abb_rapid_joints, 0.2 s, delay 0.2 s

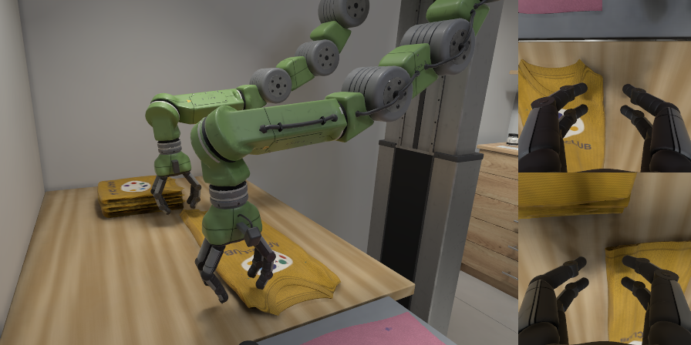R joints 1 30 20 33 145 109 -34, 592 -201 49, -11 1 -99, -99 3 11, 51, tips 18 -33 146, 18 34 147, -18 34 146, -18 -33 147. L joints 1 31 17 37 144 110 -37, 591 207 48, -11 0 -99, 99 -2 -11, 50, tips 18 33 146, 18 -33 147, -18 -34 146, -18 33 146. Torso joints 811. Base. Camera 797 677 379, -44 -86 -26, -89 45 3
T_ROB_R: MoveAbsJ [0.6,30.3,19.7,33.3,145.5,108.8,-34.0], vmax, fine, tool0;
T_ROB_R: g_MoveTo 51.0;
T_ROB_R: Set_thumb [18.2,-33.5,146.4];
T_ROB_R: Set_index [18.4,33.5,146.5];
T_ROB_R: Set_middle [-18.4,33.7,146.3];
T_ROB_R: Set_ring [-18.4,-33.5,146.6];
T_ROB_L: MoveAbsJ [1.0,30.8,16.7,36.8,144.5,110.0,-37.5], vmax, fine, tool0;
T_ROB_L: g_MoveTo 50.2;
T_ROB_L: Set_thumb [18.4,33.2,146.5];
T_ROB_L: Set_index [18.4,-33.0,146.6];
T_ROB_L: Set_middle [-18.4,-33.8,146.3];
T_ROB_L: Set_ring [-18.4,33.4,146.4];
Set_torso [811.2];
Set_base [0.0,0.0,0.0];

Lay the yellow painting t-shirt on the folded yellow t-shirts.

T_ROB_R: MoveAbsJ [0.4,22.6,26.7,40.6,142.8,114.0,-30.0], vmax, fine, tool0;
T_ROB_R: g_MoveTo 50.9;
T_ROB_R: Set_thumb [18.2,-33.3,146.3];
T_ROB_R: Set_index [18.4,33.3,146.6];
T_ROB_R: Set_middle [-18.4,33.3,146.2];
T_ROB_R: Set_ring [-18.4,-33.4,146.5];
T_ROB_L: MoveAbsJ [1.2,23.8,23.9,42.6,141.9,114.2,-46.8], vmax, fine, tool0;
T_ROB_L: g_MoveTo 50.0;
T_ROB_L: Set_thumb [18.4,33.0,146.5];
T_ROB_L: Set_index [18.4,-32.9,146.7];
T_ROB_L: Set_middle [-18.4,-33.5,146.2];
T_ROB_L: Set_ring [-18.4,33.5,146.3];
Set_base [-0.2,0.2,0.0];
